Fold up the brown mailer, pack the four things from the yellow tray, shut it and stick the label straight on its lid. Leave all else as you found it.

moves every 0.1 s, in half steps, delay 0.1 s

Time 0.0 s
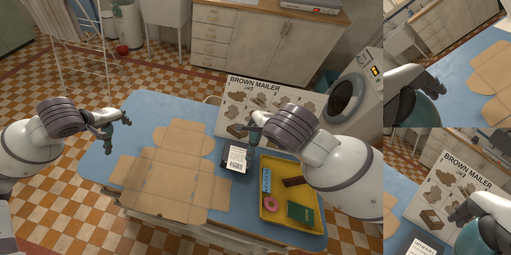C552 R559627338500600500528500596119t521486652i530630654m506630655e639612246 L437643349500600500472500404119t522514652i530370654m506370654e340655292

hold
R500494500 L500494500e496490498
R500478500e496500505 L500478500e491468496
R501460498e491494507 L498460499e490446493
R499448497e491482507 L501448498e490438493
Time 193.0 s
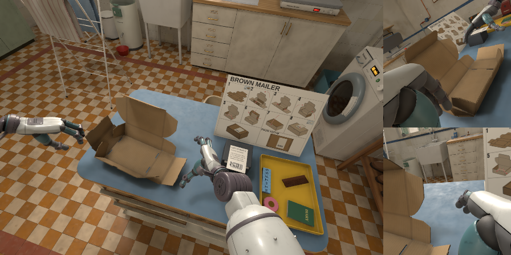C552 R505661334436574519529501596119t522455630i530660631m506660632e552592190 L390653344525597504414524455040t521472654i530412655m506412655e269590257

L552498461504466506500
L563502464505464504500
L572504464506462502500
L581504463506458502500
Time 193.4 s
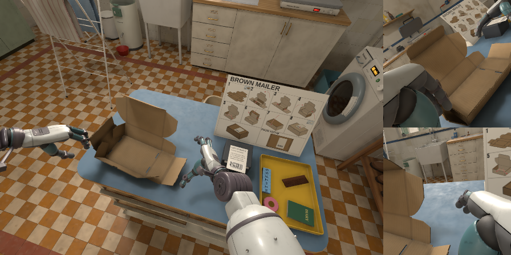C552 R505661334436574519529501596119t522455630i530660631m506660632e552592190 L400652335518598511428521433040t521472654i530412655m506412655e272597255

L589506460506454502500
L584504462506456502500
L572504466506464502500e596578494
L546502479505476504500e566546498
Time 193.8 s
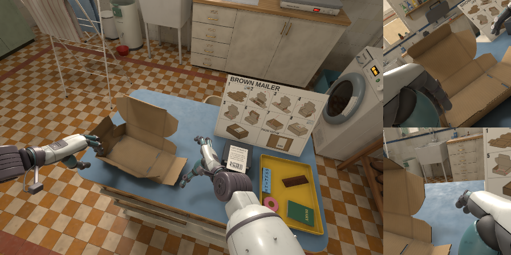C552 R505661334436574519529501596119t522455630i530660631m506660632e552592190 L417652328514597519451523416040t521472654i530412655m506412655e289617253

hold
hold
hold
hold
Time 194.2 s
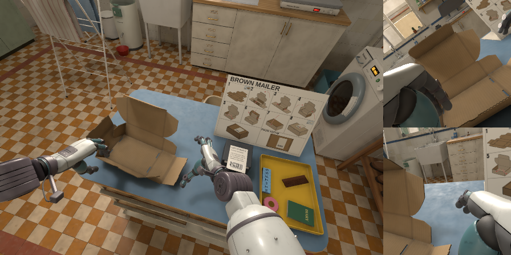C552 R505661334436574519529501596119t522455630i530660631m506660632e552591190 L423652325510597522460525412040t521472654i530412655m506412655e298623252

hold
L503500499
R501498498 L502498496
hold
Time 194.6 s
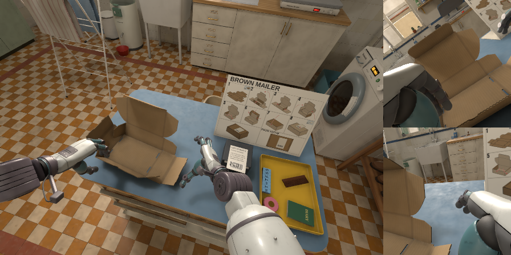C552 R505661334436574519529501596119t522455630i530660631m506660632e552592190 L423652325510597522460524412040t521472654i530412655m506412655e298623253

R500498500
hold
hold
L513518499505500498500t500495500i500504500m500503500
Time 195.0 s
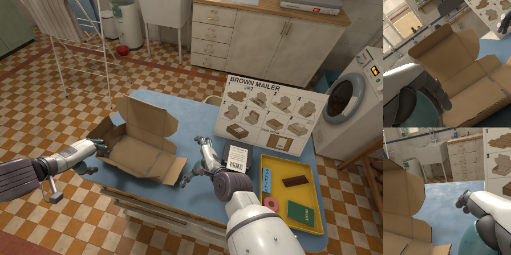C552 R505660334436574519529501596119t522455630i530660631m506660632e552591190 L423652325510597522460524412040t521472654i530412655m506412655e298623253

L526536500511498494500t500493500i500506500m500505500
L533552504514498493500i500506500m500505500
L528550510513500495500t500497499i500502499m500501499
L520550513511500496500t501492498i500506499m500503499
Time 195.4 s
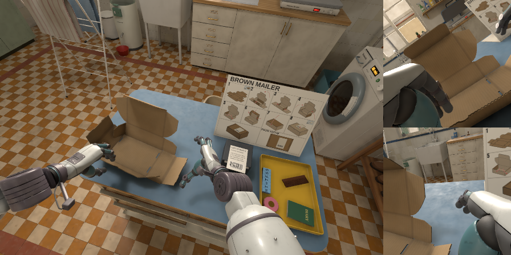C552 R505661334436574519529501596119t522455630i530660631m506660632e552591190 L428659326513595529462532413028t521466654i530418655m506417655e301628249

L513544516t500500499i500501500m500502500e512514488
L509538515503500497500e509510493
L505528513503500497500t499503501e506506496
L502520505503500499500e502506494
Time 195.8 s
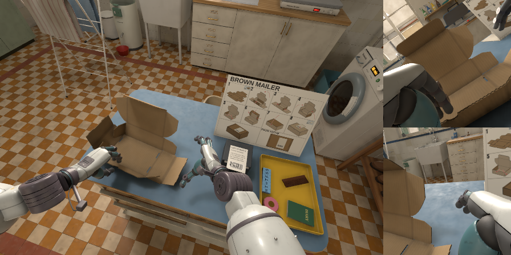C552 R505660334436574519529501596119t522455630i530660631m506660632e552591190 L431668329515593533462536415025t521465653i530419654m506419654e304631246

hold
hold
hold
hold
hold
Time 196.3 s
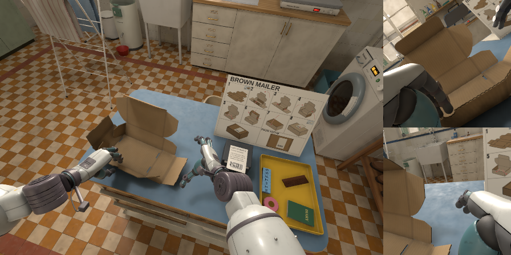C552 R505660334436574519529501596119t522455630i530660631m506660632e552591190 L431669329515593533462537415026t521465653i530419655m506419654e305632246

L499498502
L498498504
hold
hold
hold
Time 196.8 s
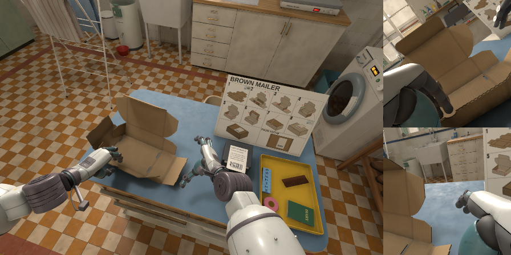C552 R505660334436574519529501596119t522455630i530660631m506660632e552591190 L431669330515593534462537415026t521465653i530419655m506419654e305632246

Lt500496500i500503500m500503500
Lt500494500i500505500m500505500
Li500505500
Lt500495500i500505500m500505500
Lt500496500i500505500m500505500
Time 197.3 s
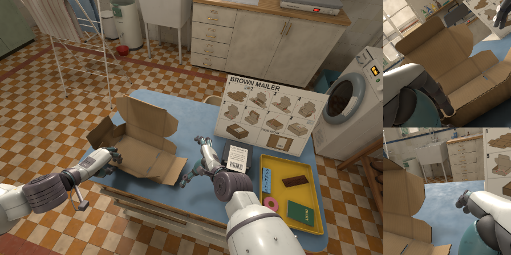C552 R505660334436574519529501596119t522455630i530660631m506660632e552591190 L431669330515593534462537415016t521460653i530424655m506423654e305632246

Lt500495500i500505500m500505500
Lt500495500i500505500m500505500
Lt500495500i500505500m500505500
Lt500495500i500506500m500505500
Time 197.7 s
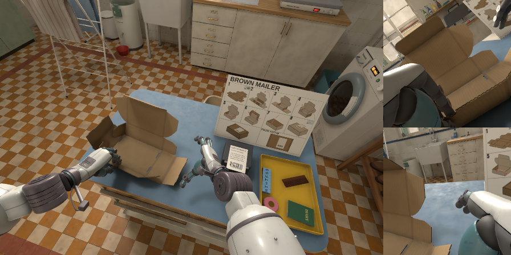C552 R505660334436574519529501596119t522455630i530660631m506660632e552591190 L431669330515593533462537415005t521454653i530430655m506429654e305632246

Lt500500499i500503500m500505500
Lt501491496i500506497m500502498
Lt502480493i499511495m500504497
Lt503473489i499515493m500506496
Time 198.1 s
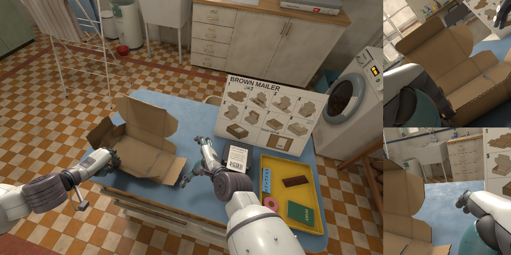C552 R505661334436574519529501596119t522455630i530660631m506660632e552591190 L431669330515593533462537415000t521453653i530433654m506433654e305632246

Lt503475490
Li500516493m501508496
hold
hold
L515496500484496506500
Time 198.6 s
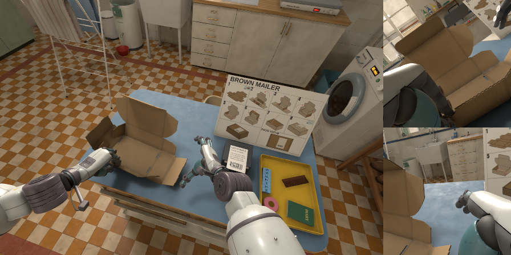C552 R505660334436574519529501596119t522455630i530660631m506660632e552591190 L431669330515593534462537415000t521451653i530433654m506433654e305632246

L530492500468490512500
L544490499461488516500
L545494498461486516500
L542494499461488516500
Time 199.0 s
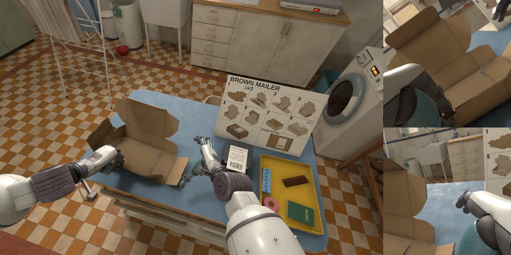C552 R505660334436574519529501596119t522455630i530660631m506660632e552591190 L435668329507598518465519408000t522451653i530433654m506433654e314631253

L537494501461490514500e581484548
L522498501473494508500e553484534
L508502501485496504500
hold
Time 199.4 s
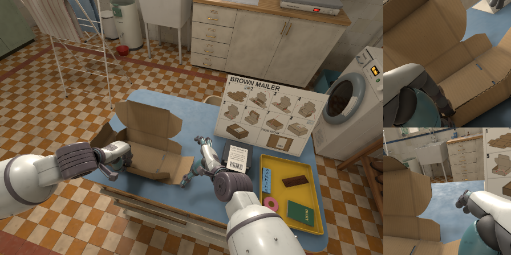C552 R505661334436574519529501596119t522455630i530660631m506660632e552591190 L442668328498600494472493404000t522451653i530433654m506433654e330629261

hold
hold
hold
R489516506501492503500 L499504497505502498500
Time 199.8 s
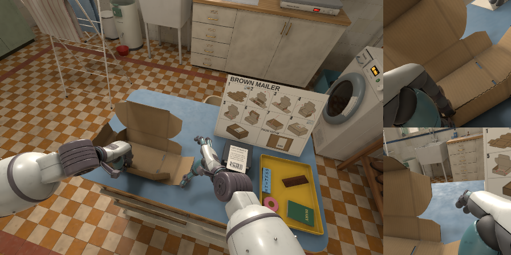C552 R505660334436574519529501596119t522455630i530660631m506660632e552591190 L442668328497600492472491404000t522451653i530433654m506433654e331628262

R477534514504484506500 L498506495510502498500
R469548517502480510500 L498506495508500497500
R472544519502482510500
R468546519503486508500 L499504502
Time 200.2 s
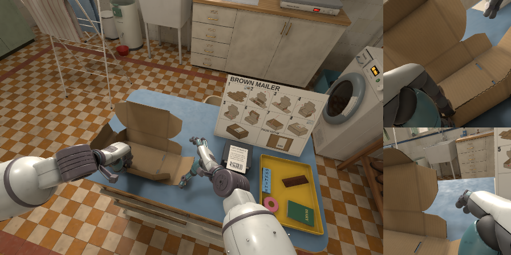C552 R501666336432572514520500598119t522455630i530660631m506660632e547599193 L442668328499600496472496404000t522451653i530433654m506433654e329629260

R461548516502492505500
R462538512500498504500
R471522507500500504500e484514511
R480510496501502503500
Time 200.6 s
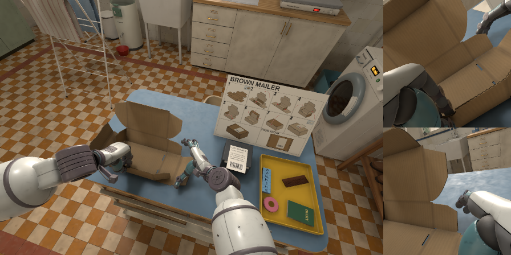C552 R494675339427568509513500599119t522455630i530660631m506660632e538608199 L442668328499600497472497404000t522451653i530433654m506433654e329630260

R485504485500506500500
R486500481500508500500
R485498485500508500500
R478500495500508500500
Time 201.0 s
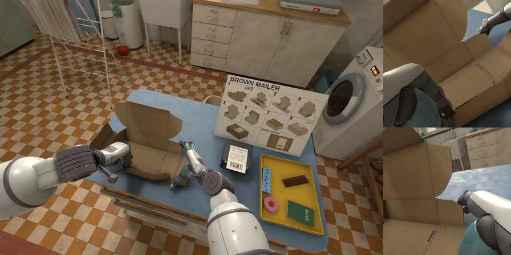C552 R490676337427567512516500599119t522455630i530660631m506660632e539608196 L442668328499600497472497404000t522451653i530433654m506433654e329630260

R473500506500510500500
R470500513501510503500
R470498520501510503500
R470498520500508504500
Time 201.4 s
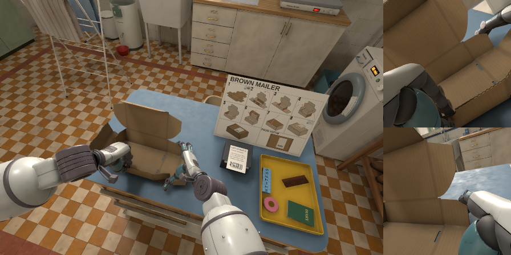C552 R486676337427567517523500597119t522455630i530660630m506660632e541606196 L442668328499600497472497404000t522451653i530433654m506433654e329630260

R472498520500506504500i501499500e493494521
R474502515501504503500e494492519
R477498514502504501500e498488519
R486500507
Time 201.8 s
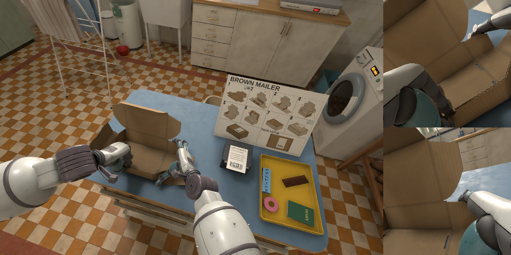C552 R480676341426565521527500596119t522455630i530660630m506660632e539605200 L442668328499600497472497404000t522451653i530433654m506433654e329630260

hold
hold
R497500503500502500500m500498501
R493498501500504500500i499500500m500495505
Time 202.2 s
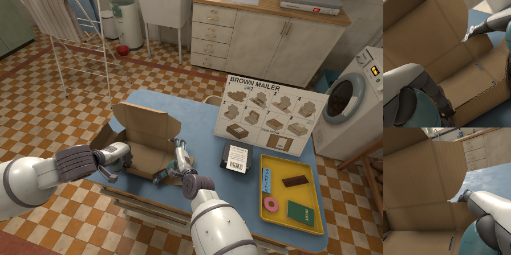C552 R478676342427564522528500596119t522455630i531660630m506660632e539604201 L442668328499600497472497404000t522451653i530433654m506433654e329630260

R490496498m500492508
R491494496m500490509
R493494497m500489509
R493496497t500503503i500498502m500500499
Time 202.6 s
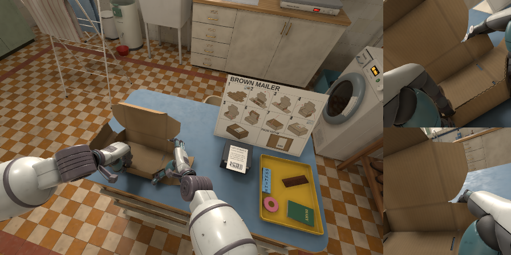C552 R477675342427564523530499595119t521455630i530660630m506655637e541602202 L442668328499600497472497404000t522451653i530433654m506433654e328630260

R493498495498500499500t500505504m500504496
R496496494t501506505i500496504m500504497
R498494495t502504503i500497502m500499500
R499494497t502503502i500496503m500497502
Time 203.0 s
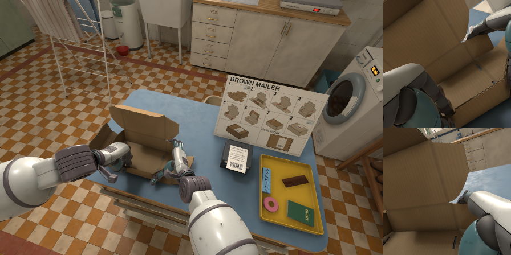C552 R476673340427565523530499595119t520458632i530657632m506653638e542601201 L441668328499600497472497404000t522451653i530433654m506433654e328630260

R499496497t502503501m500497502
hold
Ri500499501m500499501
R500500500t501501501
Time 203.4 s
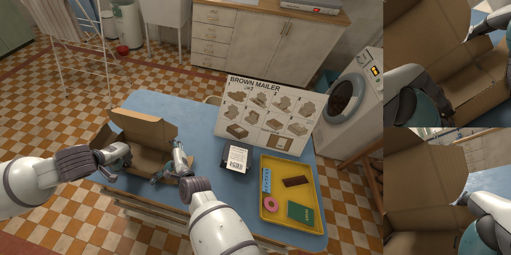C552 R476673340427565523530500595119t520461634i530654635m506650640e543600201 L441668328499600497472497404000t522451653i530433654m506433654e328630260

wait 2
Rt501501501i500499501m500499500
hold
R499502502m500499501
R497504503i500498502
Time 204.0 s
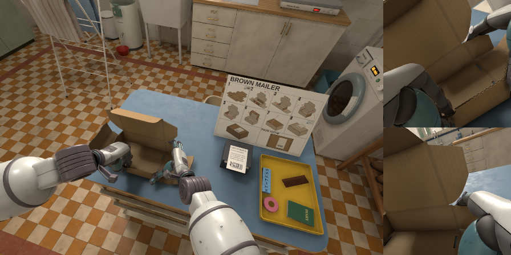C552 R476672339427565523530500595119t520462635i530654635m506649641e543600201 L441668328499600497472497404000t522451653i530433654m506433654e328630260

R494504504500498500500t501501501
hold
R497504503t502502502i500498501m500499501
Rm500498501
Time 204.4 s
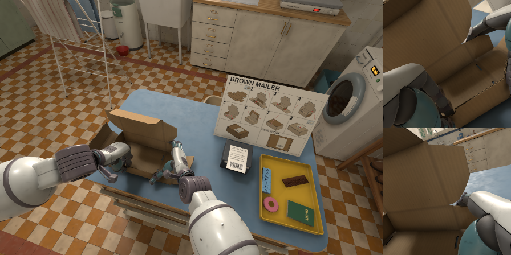C552 R475672340427564523529499596119t520462635i530653637m506649642e542600201 L441668328499600497472497404000t522451653i530433654m506433654e328630260

hold
Rm500498501
hold
hold
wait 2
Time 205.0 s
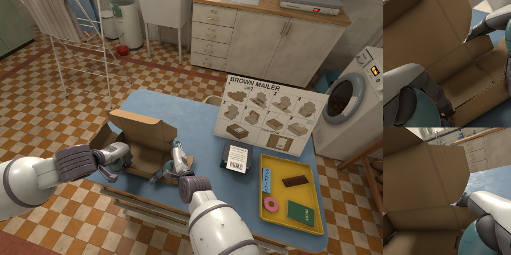C552 R475672340427565523529499596119t521462636i530652637m506646643e542600201 L441668328499600497472497404000t522451653i530433654m506433654e328630260

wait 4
R504506502
R509510500498504499500t501501500
R507512499498506499500t501502501m500499501
R503512499500506500500t500502501e502498501
R500510500
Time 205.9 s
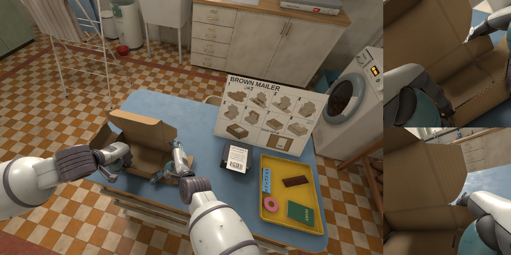C552 R476673340428565524531499595119t522462635i530652637m506646643e543600201 L441668328499600497472497404000t522451653i530433654m506433654e328630260

R500508500499502502500
hold
hold
Rt499501501
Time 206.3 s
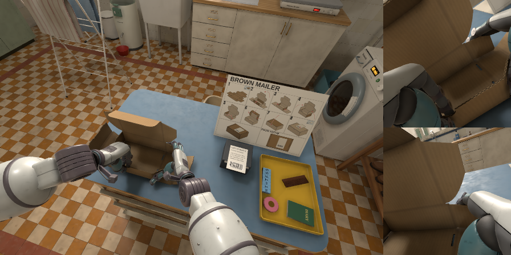C552 R476674339428565525532499595119t522463636i530652637m506646644e543600201 L441668328499600497472497404000t522451653i530433654m506433654e328630260

hold
hold
Rt500501501
Lt503477491i499517493m500507497
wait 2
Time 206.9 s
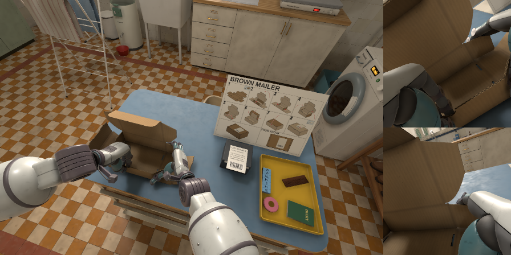C552 R476674340428565525532499595119t521463637i530652637m506646644e543600201 L441668328499600497472497404000t522451653i530433654m506433654e328630260

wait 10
R502500501
R504500500
Rt500500499i500501499m500501499
hold
R500500500t500500499
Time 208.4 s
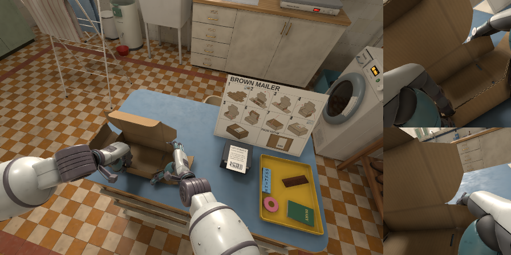C552 R477674339428565525532500595119t521463637i530651637m506646644e543600201 L441668328499600497472497404000t522451653i530433654m505433654e328630260

Ri500499501
Rt501499500i500501500m499502500
R502500501i500498503
Ri500494506
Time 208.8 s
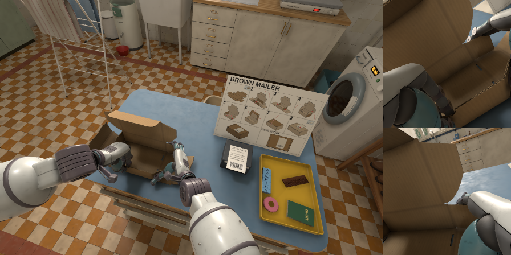C552 R477674339428564525532500595119t521463635i530652637m506647643e543600201 L441668328499600497472497404000t522451653i530433654m505433654e328630260

R503500499i500496504m500499500
R501500498t500505504i500500499m500497501
Rt500505503i500501498
R500500500t500505504i500499499m500497501
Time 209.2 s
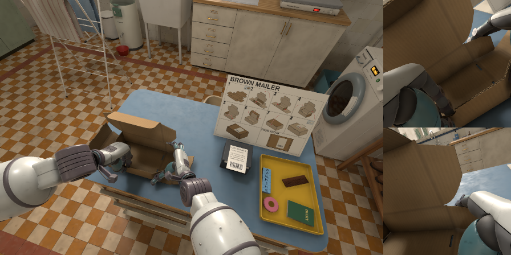C552 R477674339428564525532500595119t521463636i530649640m506648643e543599200 L441668328499600497472497404000t522451653i530433654m505433654e328630260

R502500501t500501502i500498501m500498501
R504498502i500498501
hold
R503500499t500501501
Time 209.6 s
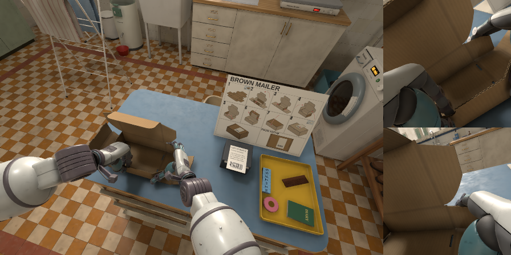C552 R477674339428564525532500595119t522466640i530649640m506645644e544599200 L441668328499600497472497404000t522451653i530433654m505433654e328630260

Rt500502501
R503500499t500502501
Rt500503501i500498501m500498501
Rt500504502i500497502m500497502
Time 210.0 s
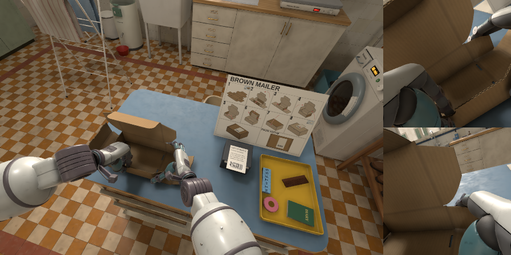C552 R478673339428564525532500595119t522468641i530648640m506645644e544599200 L441668328499600497472497404000t522451653i530433654m505433654e328630260

Rt500505503i500496503m500497502
Rt500505503i500496503m500497502
Rt500504502 Li498518492
Rt500504501i499496502m500497501
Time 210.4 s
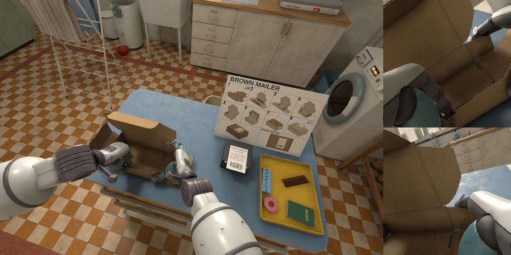C552 R478673339428564525532500595119t522473644i530645642m506641647e544599200 L441668328499600497472497404000t522451653i530433654m505433654e328630260

Rt500505502i499496503m500497502
Rt500506502i500495503m500497502
Rt500508503m500497502
Rt500510504i500495503m500496502
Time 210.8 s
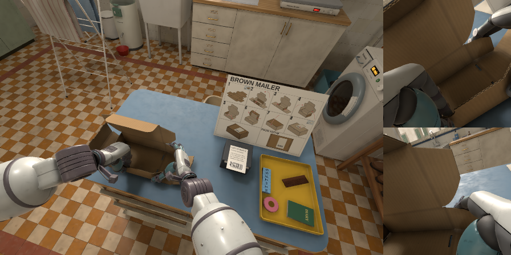C552 R478673339428564525532500595119t521476645i530641645m506637649e544599200 L442668328499600497472497404000t520451653i527433654m505433654e329630260

Rt500510504
Rt500506502i499498501
Rm500498501
Rt501501501i500502500m500499501
